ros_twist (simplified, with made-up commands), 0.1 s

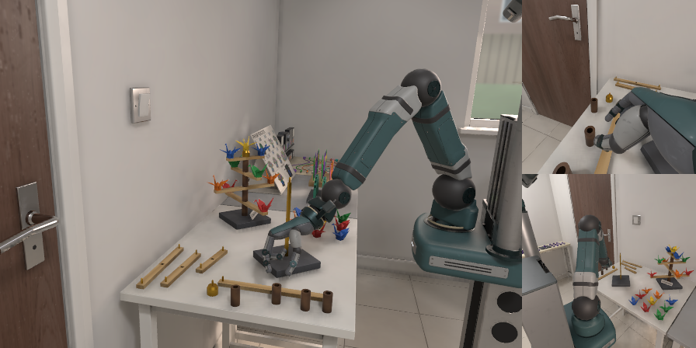R 453 435 70, -7 59 -81, 99 11 0, 19, tips 15 23 125, 15 70 126, 6 43 74. Base. Camera 193 1266 506, 34 -91 -23, -93 -36 3

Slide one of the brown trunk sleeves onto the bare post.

twist: {linear: {x: 0.005, y: 0.028, z: -0.036}, angular: {x: 0.00, y: 0.00, z: 0.00}}
gripper: {position: 0.019}
thumb: {thumb_x: 0.000, thumb_y: 0.000, thumb_z: 0.000}
index: {index_x: 0.000, index_y: 0.000, index_z: 0.000}
middle: {middle_x: 0.000, middle_y: 0.000, middle_z: 0.000}
cmd_vel: {linear: {x: 0.000, y: 0.000}, angular: {z: 0.00}}
